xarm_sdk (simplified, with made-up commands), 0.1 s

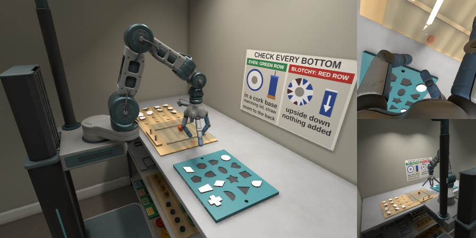R 474 -165 99, 1 -1 -100, 94 -34 1, 32, tips 0 -25 158, 124 0 138, 0 25 157, -124 0 138. Base. Camera 25 -924 558, 39 83 -40, 90 -43 -1
arm.set_servo_cartesian([474.2, -165.1, 98.9, 179.3, 0.3, 69.9])
arm.set_gripper_position(168)
arm.move_thumb(0.0, -25.1, 157.7)
arm.move_index(123.9, 0.0, 137.9)
arm.move_middle(0.0, 25.5, 157.4)
arm.move_ring(-123.9, 0.0, 138.1)
base.move(0.0, 0.0, 0.0)

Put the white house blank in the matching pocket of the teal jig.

arm.set_servo_cartesian([457.0, -83.6, 98.8, 180.0, 0.2, 89.4])
arm.set_gripper_position(169)
arm.move_thumb(0.0, -25.8, 157.6)
arm.move_index(124.6, 0.0, 137.9)
arm.move_middle(0.0, 25.6, 157.4)
arm.move_ring(-124.5, 0.0, 137.6)
